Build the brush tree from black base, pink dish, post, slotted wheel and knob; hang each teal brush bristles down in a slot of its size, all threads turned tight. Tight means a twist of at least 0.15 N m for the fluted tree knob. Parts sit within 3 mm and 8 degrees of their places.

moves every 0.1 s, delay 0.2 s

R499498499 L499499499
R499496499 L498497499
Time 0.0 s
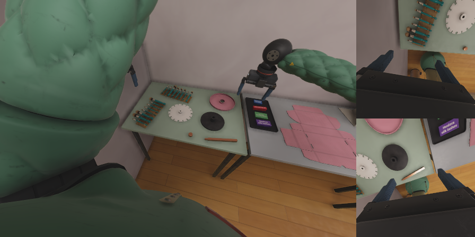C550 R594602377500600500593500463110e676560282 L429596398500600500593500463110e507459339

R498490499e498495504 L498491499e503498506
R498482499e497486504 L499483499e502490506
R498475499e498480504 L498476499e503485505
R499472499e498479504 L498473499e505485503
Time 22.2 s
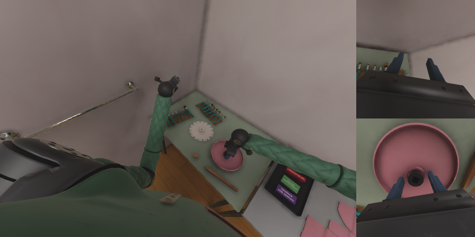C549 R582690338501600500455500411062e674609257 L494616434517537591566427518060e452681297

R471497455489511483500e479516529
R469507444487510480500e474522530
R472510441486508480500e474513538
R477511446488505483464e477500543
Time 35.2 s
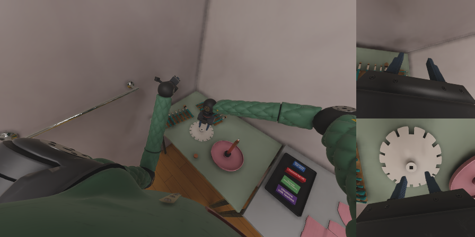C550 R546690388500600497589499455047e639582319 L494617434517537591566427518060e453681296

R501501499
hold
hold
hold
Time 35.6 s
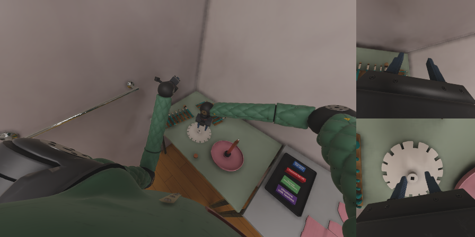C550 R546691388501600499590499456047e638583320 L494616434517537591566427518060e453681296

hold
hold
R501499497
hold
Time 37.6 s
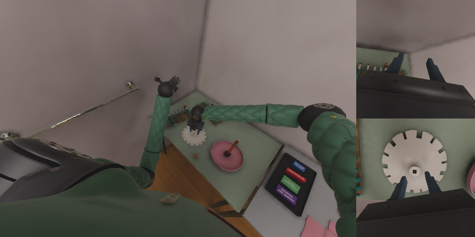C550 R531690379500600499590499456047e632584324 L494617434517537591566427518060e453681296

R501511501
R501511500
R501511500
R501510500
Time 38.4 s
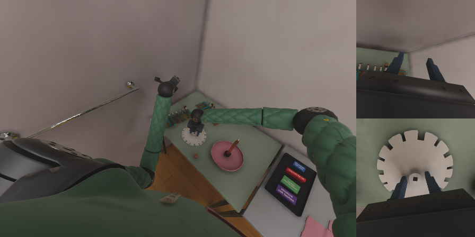C550 R531699380500600499590499456041e630589324 L494617434517537591566427518060e453681296

hold
R501496499500500500500
R501484499500500500494
R500469500
R500450499500501500500
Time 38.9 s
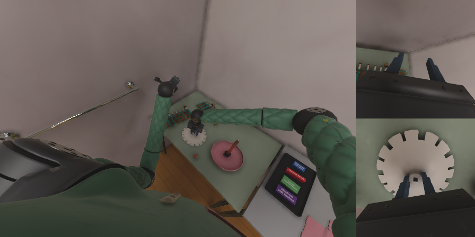C550 R531698380500600499590499456032e631588324 L494617434517537591566427518060e453681296

R501436498500502500500
R502430498500503500500
R503429496499503500500
R507431492499504500500e516463495
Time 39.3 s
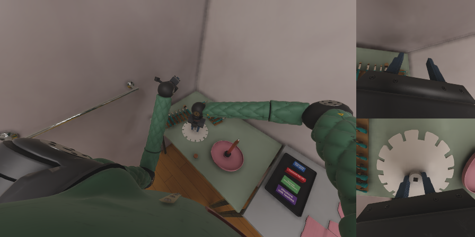C550 R532676380501600500589500454032e636575324 L494617434517537591566427518060e453681296

R514432488500506500500e520463490
R525443479500507500500e529468480
R536453470500508500500
R546471461500508500500
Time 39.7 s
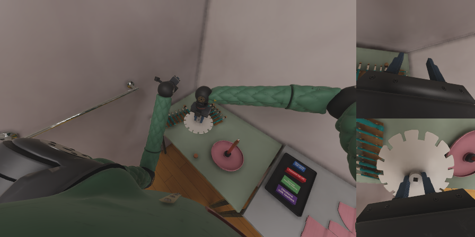C550 R536648377501600500585499448032e646558319 L494616434517537591566427518060e453681296

R552484455499508500500
R553493454499508500500
R553497455500507500500e544498443
R554499455500506500500e540497440
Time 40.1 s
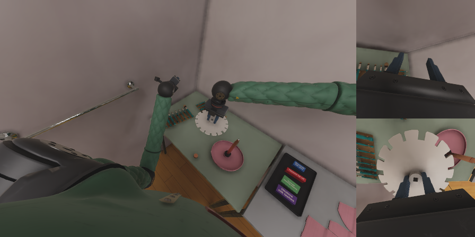C549 R555637361500600500579500438032e665553300 L494616434517537591566427517060e453681297

R550499456499505500500e536497440
R540498465499504500500
R528500475
R515498487500501499500
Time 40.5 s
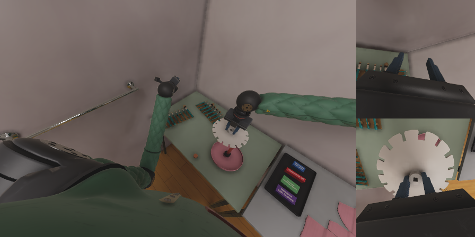C549 R579637342500600500573500432032e680551275 L494616434517537591566427517060e452681297

R504499495
hold
hold
R499498499
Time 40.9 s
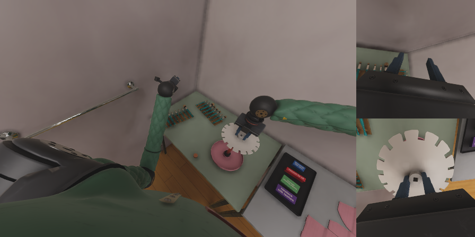C549 R583637339500600500572500431032e683552270 L493616434517537591566427518060e452681298

hold
hold
hold
R497498500
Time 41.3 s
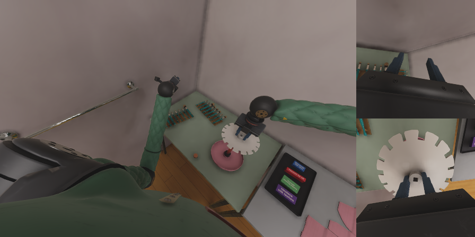C549 R583637338500600500572500431032e683552269 L494616434517537591566427518060e452681297

R496498501
hold
hold
hold
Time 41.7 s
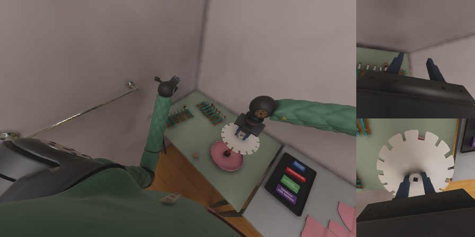C549 R582637339500600500572500431032e683552270 L494616434517537591566427518060e452681297

hold
R500499498
R500500498
R500502498
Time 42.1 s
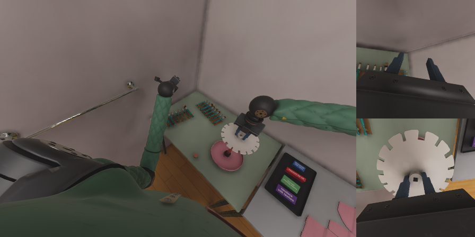C549 R583637339500600500572500431032e683552269 L494616434517537591566427518060e452681297

R499503499
R499504499
R498504499
R498504499
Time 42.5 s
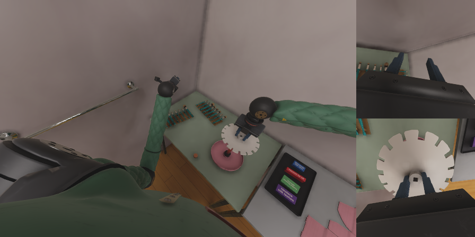C549 R583639338500600500572500431032e683553269 L494616434517537591566427518060e452681297

R499504499
R499504499
R499504500
R498504500
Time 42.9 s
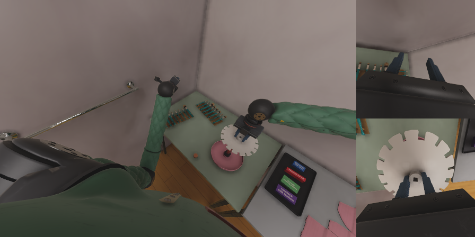C549 R583641338500600500572500431032e683554269 L494616434517537591566427518060e452681297

R498504499
R499504499
R499504499
R499504500
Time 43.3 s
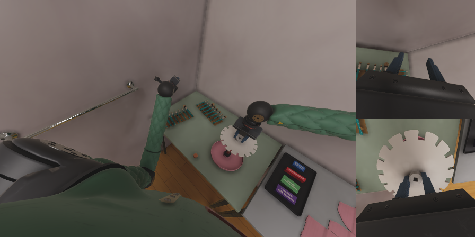C549 R583644338500600500572500431032e683556270 L494616434517537591566427518060e452681297

R499504500
R499504499
R498504499
R498504499
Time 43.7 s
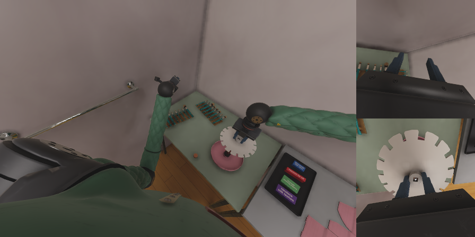C549 R583646338500600500572500431032e683557270 L494616434517537591566427518060e452681297

hold
R499499499
R499498499
hold
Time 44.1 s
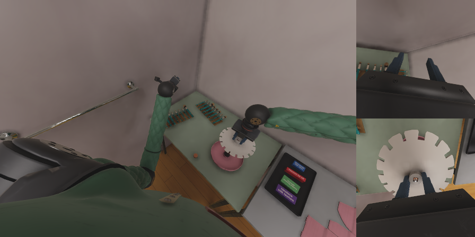C549 R583648338500600500572500431032e682558270 L494616434517537591566427518060e452681297

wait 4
R499499500500500500516
hold
hold
hold
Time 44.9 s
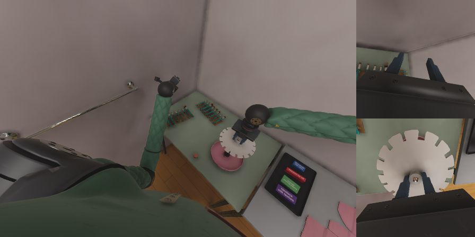C549 R583648338500600500572500431036e682558270 L494616434517537591566427518060e452681297

hold
R498498499
R498491499
R499480499
R488474499500494500500
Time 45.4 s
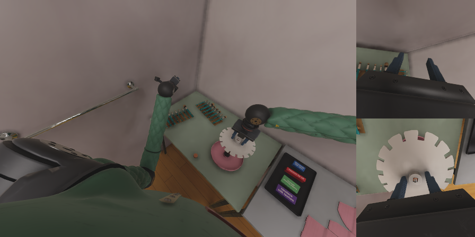C549 R583648338500600500572500431048e682557270 L494616434517537591566427518060e452681297

R469478499500484500500
R453487499500474500500
R444499498500468500500e472499551
R442511498500465500500 Le502499503
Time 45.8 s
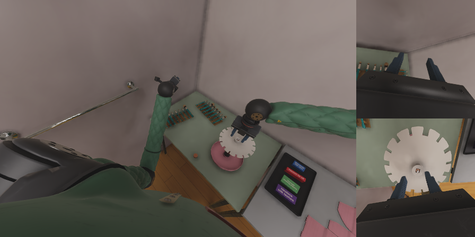C549 R575639338500600500582500443048e678554279 L493616434517537591566427518060e452681298

R444521498500465500500
R450532497500466500496
R454541497500467500500e463523544
R460552497500469500500e464528538
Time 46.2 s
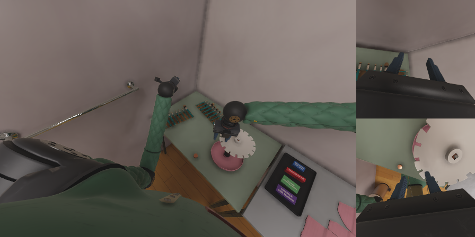C549 R550647337500600500600500497048e664559300 L494616434517537591566427518060e453681297

R468557498500473500500e468533529
R476559498500477501500e473534520
R481561498500480501500
R487554498501483500500
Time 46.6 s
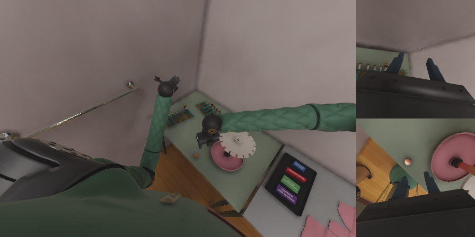C550 R537668336501600499594500534044e650572313 L494616434517537591566427518060e453681297

R492541498501488500500
R496524499501493500500
R499511499500497500500
R499501499
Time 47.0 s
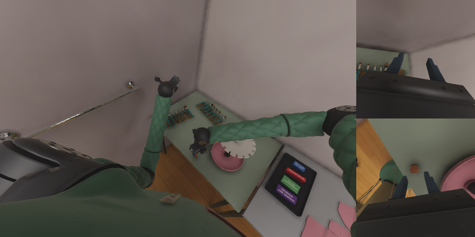C550 R531690335500600500584500554044e643582317 L494616434517537591566427518060e453681297

hold
hold
hold
hold
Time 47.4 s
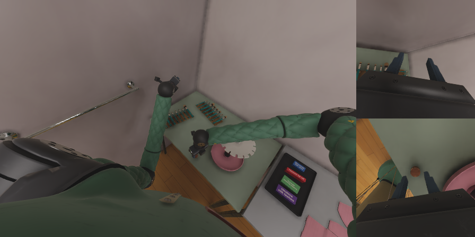C549 R531691336500600499584500555044e642582317 L494616434517537591566427518060e453681297

hold
R502499498
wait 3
R500498498
R501498497
hold
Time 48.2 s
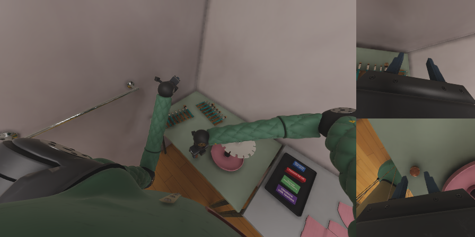C549 R532691335500600499584500555044e643582317 L494616434517537591566427518060e453681297

hold
R500499498
hold
hold
hold
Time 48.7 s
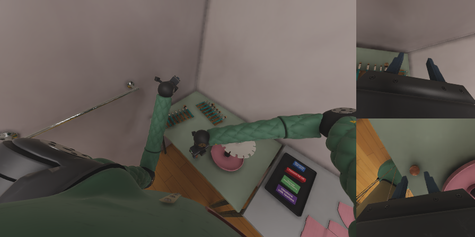C549 R532691335500600500584500555044e643582316 L494616434517537591566427518060e453681297

R498503501
R496508502
R497512502
R498512501
R499512500
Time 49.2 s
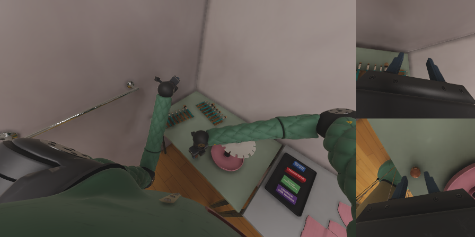C549 R531694336500600499584500555044e642584317 L494616434517537591566427518060e453681297

R499510500
R500507500
R500505500501500500480
hold
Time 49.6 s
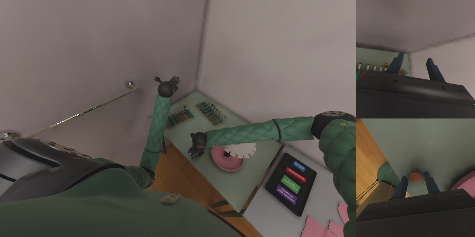C549 R531699336500600499584500555044e640587317 L494616434517537591566427518060e453681297

hold
hold
hold
hold
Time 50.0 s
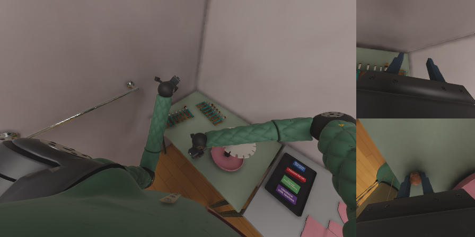C549 R531700336500600500584500555027e640588317 L494616434517537591566427518060e453681297

R500497499500500500496
R500485499
R500469499
R500451499
R500437499
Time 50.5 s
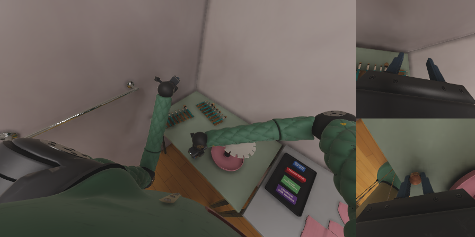C550 R531691336500600500584500555027e642584317 L494616434517537591566427518060e453681297

R502432499
R505430499
R509430499
R516435499e520455486
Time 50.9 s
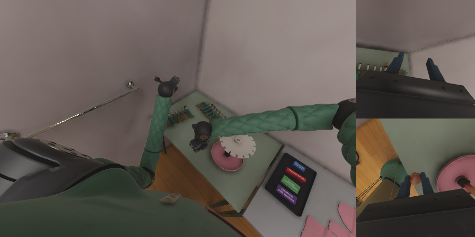C550 R532666336500600501584499555027e647566317 L494616434517537591566427518060e453681297

R532444500e531457473
R548457500
R561476500
R567488500
